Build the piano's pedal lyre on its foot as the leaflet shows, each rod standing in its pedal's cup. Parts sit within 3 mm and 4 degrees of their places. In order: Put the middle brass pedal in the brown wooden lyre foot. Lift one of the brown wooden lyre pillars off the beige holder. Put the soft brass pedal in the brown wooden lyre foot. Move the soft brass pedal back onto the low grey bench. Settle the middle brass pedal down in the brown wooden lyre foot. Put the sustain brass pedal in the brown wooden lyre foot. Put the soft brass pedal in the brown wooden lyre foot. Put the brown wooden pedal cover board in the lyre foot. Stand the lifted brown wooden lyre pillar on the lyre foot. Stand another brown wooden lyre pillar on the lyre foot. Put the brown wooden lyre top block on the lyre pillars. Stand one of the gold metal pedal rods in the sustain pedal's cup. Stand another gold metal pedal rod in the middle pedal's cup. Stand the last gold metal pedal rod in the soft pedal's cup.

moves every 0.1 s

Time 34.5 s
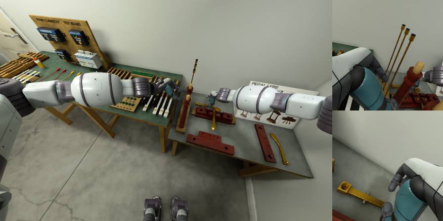C553 R594685413497600503528498596016t524533633i526584635m509554593e636569301 L515621377573568491488500401029t522476653i522408655m509446593e366565316

hold
Le501491504
hold
hold
hold
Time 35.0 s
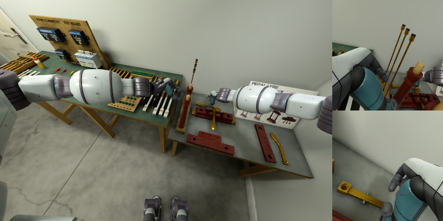C553 R594684413497600503528498596016t524533633i526584635m509554593e636569301 L515621377573568491488500401029t522476653i522408655m509446593e366560318

hold
L506500501
L513500502
L518500501500499500500
L520500501
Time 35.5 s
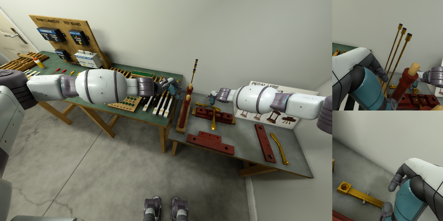C553 R594685413497600503528498596016t524533633i526584635m509554593e636569301 L520621378573568491489499401029t522476653i522408655m509446593e370561320

L518501500
L516502499e513504508
L513503499
L513503499
L511504498
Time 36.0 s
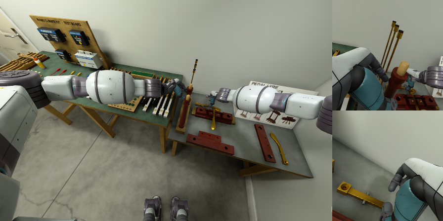C553 R594685413497600503528498596016t524533633i526584635m509554593e636569301 L528623377573568491489499401029t522476653i522408655m509446593e376565325

L510502499
hold
L502501499
L500500500
hold
Lt500497500i500501500
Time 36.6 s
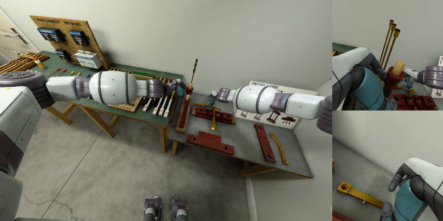C553 R594685413497600503528498596016t524533633i526584635m509554593e636569301 L530623377573568492489500401029t521476653i522408655m509446593e378566325

Lt500493500i501505500
hold
Lt500495500i501505500
Lt500496500i500504500
Lt500496500i500504500
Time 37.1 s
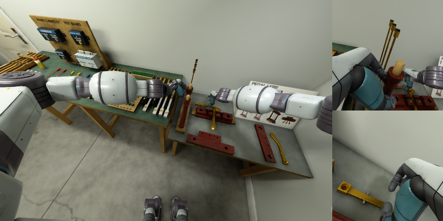C553 R594685413497600503528498596016t524533633i526584635m509554593e636569301 L530623377573568492489500401018t522468653i523414655m509446593e378566325

Lt500496500i500504500
Lt499496500i500504500
Lt499496500i500504500
Lt500495500i501504500
Lt500499500i500501500
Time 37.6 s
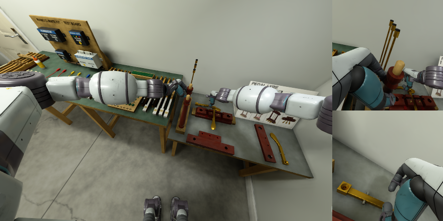C553 R594685413497600503528498596016t524533633i526584635m509554593e636569301 L530623377573568492489500401011t521464654i523418655m509446593e378566325

Lt501490497i501509497m500500498
Lt502481494i503519494m500501496
Lt502475491i504525491
Li504524492m500500496
Lt503476492m500500496
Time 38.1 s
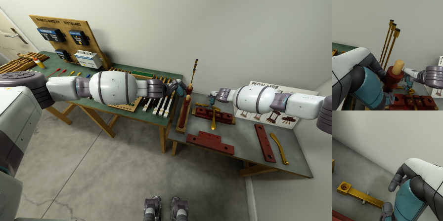C553 R594685413497600503528498596016t524533633i526584635m509554593e636569301 L530623377573568492489500401008t521461653i523420654m509446589e378566325

Lm500500496
Lm500500496
hold
L500499500m500500496
L500495500
L500489500m500500496
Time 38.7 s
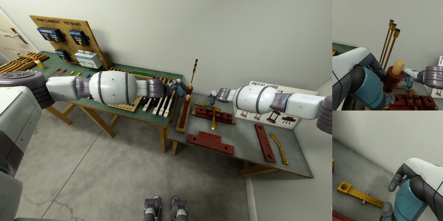C553 R594685413497600503528498596016t524533633i526584635m509554593e636569301 L530623377573568492489500401008t521461653i523420654m509446582e378566325

L500485500e499487503
L499484500
L499483500m500498499
L500483500
L500483500
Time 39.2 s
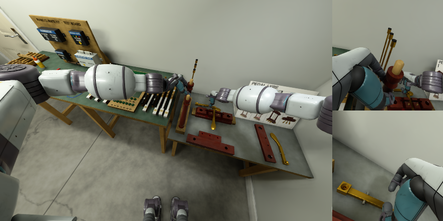C553 R594685413497600503528498596016t524533633i526584635m509554593e636569301 L530614377573568492489500401009t521461653i523420654m509444579e377560326

L500482500
L498477500e497481501
L495470500e494476500
L490463501e489470497
L485457502e486467494
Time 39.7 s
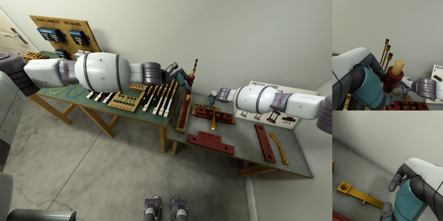C553 R594685413497600503528498596016t524533633i526584635m509554593e636569301 L528601377573568492489500401009t521461653i523420654m509444579e375550326

L480454506e484462491
L477456507e482462488
L477464507e483468487
L480470505e485474487
L486479503
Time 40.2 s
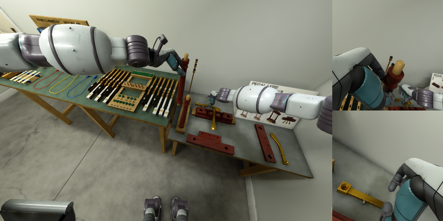C553 R594685413497600503528498596016t524533633i526584635m509554593e636569301 L517581380573568492489500401009t521461653i523420654m509444579e366534320

L491484502
L496492501
hold
hold
hold
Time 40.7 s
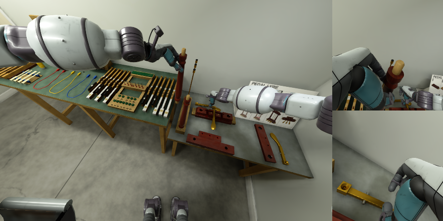C553 R594685413497600503528498596016t524533633i526584635m509554593e636569301 L515577380573568492489500401009t521461653i523420654m509444579e364531319

hold
R500506500t500502500i500498500
R501512500t501500500i500499500
R501517500t501503499i501496499m500500497
R501518501t500501500i500499500m499500500
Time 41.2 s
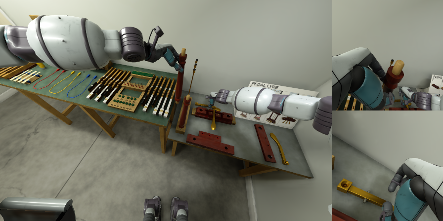C553 R594689413497600503528498596014t525534633i526582635m509554592e634571302 L515577381573568492489500401009t521461653i523420654m509444579e364531319

R501517500i500498500m500500499 Lt505476492
R500515500t499499501i499501501m500500502
R500512500t500500501i500501501
R500510500
hold
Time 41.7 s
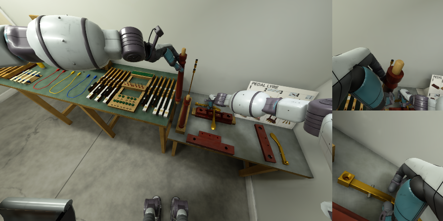C553 R594696414497600503528498596013t524535634i526582635m508554593e631576303 L515577381573568492489500401009t522462653i523420654m509444579e364531319

hold
hold
hold
Rt500502500i500498500
Rt500505500i501495500
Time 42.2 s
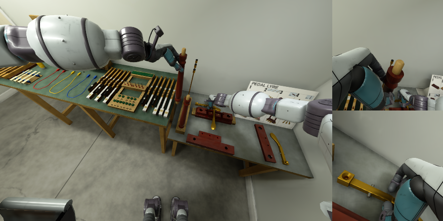C553 R594697414497600503528498596012t524535634i526582635m508554593e631576303 L515577381573568492489500401009t522462653i523420654m509444579e364531319

hold
Rt500500499i501495500
R500500500t500497499i500495500
Ri500495500
R500500500500499499500i500495500
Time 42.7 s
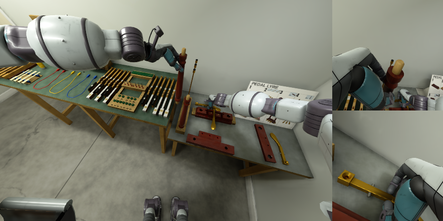C553 R594697414497600503528498596008t524536633i527574636m508554593e631576303 L515577381573568492489500401009t522462653i523420654m509444579e364531319

Ri501495500
R500500500500500500500t500501500i500499499
Rt500506498i501495497m500500498
Rt501511496i502491494m500499496
Rt501514494i502488493
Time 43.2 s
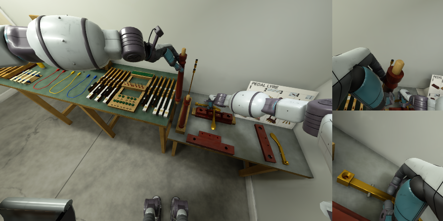C553 R594697413498600503528497596004t524538632i528570635m508554591e631576303 L515577381573568492489500401009t522462653i523420654m509444579e364531319

Rt501513495m500500496
Rt502515495i503486493m500500496
Rm500500496
Rm500500496
Rt501514494m500500496
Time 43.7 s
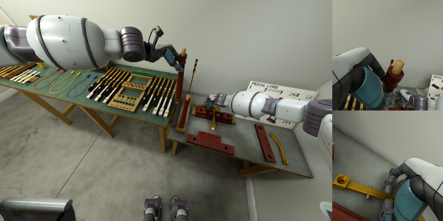C553 R594697414498600504528497596002t525539633i534569635m509554585e631576303 L515577381573568492489500401009t522462653i523420654m509444579e364531319

hold
R500496500500500501500m500500496
R500493500501500503500
R500489500501500504500
R500487499501500505500t504514493i496486491m500502498
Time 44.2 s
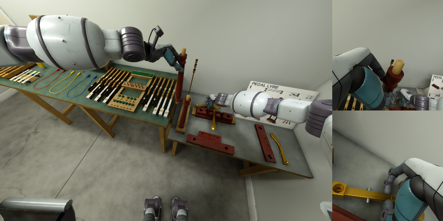C553 R594695413495600504528497596001t523539633i535568636m509554580e633575301 L515577380573568492489500401009t522462653i523420654m509444579e364531318

R500486499501500504500
R500484499500502503500
R500481499500505502500i503486491
R499478498500508501500e507489497
R498477494500511500500e506490497
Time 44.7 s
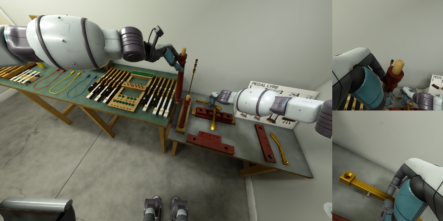C553 R594687413490599506534498594003t525539633i527570636m509556578e636571299 L515577380573568492489500401009t522462653i523420654m509444579e364531318

R498476492500513500500e506492497
R498477490500516500500
R496480488499518500500
R495482488499519500500
R495483488499520500500
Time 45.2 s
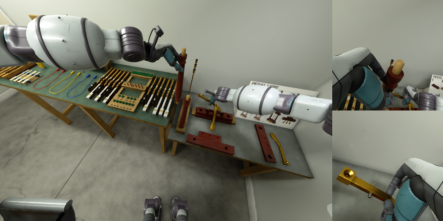C553 R592676408491599509560498580003t523539633i527570636m509556578e639569297 L515577380573568492489500401009t522462653i523420654m509444579e364531318

R495487486499520500500
R494489486499520500500
R494491485499520500500
R493493484499520500500t509517492
R492495483499520500500
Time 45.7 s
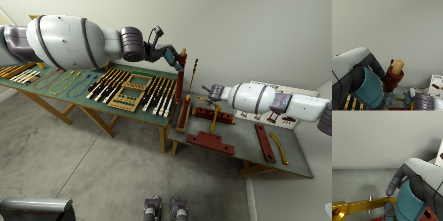C553 R590671402495599512584498555007t520535636i528568633m509556578e637570299 L515577380573568492489500401009t522462653i523420654m509444579e364531318

R492496484499520501500t510520489i502489496
R493496485499520501500t505519488i500496501
R492497484499520501500i500499503
R491498483499520501500
R491499483499519501500t502521488i501493501
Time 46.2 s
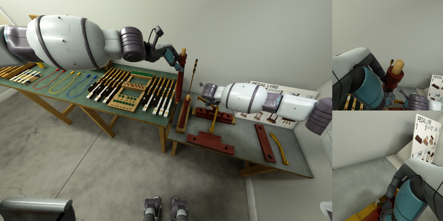C553 R587670395497599513597500526000t525537637i530560628m509556578e633574302 L515577380573568492489500401009t522462653i523420654m509444579e364531318

R491501482499519501500e490507507
R491502482499520501500e491507506
R492502482499520501500t503520490i500500504
R491506481499519501500t504520490i500499503m500500502
R492510483499517502500i500497500
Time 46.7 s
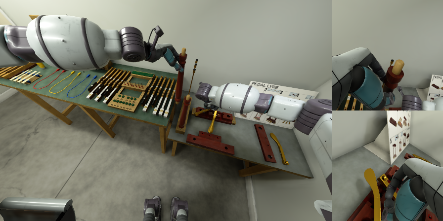C553 R582671385499599514599502487000t523546634i530560632m509556579e628579304 L515577380573568492489500401009t522462653i523420654m509444579e365531319

R494509487499513501500t503513493
Ri500494497
Rt504513493i502491495
R500499500500500500500
Rt503510495i501493497m500500497
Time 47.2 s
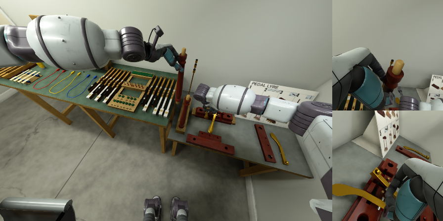C553 R580674381500599513597503476000t522548633i528562634m509556580e627582304 L515577380573568492489500401009t522462653i523420654m509444579e364531319

Rt503506497i501497499
Rt502502498i500501500m500501497
Rt502499499i500503501m500500501
Rt502500499m500499505
R500498500m500498506
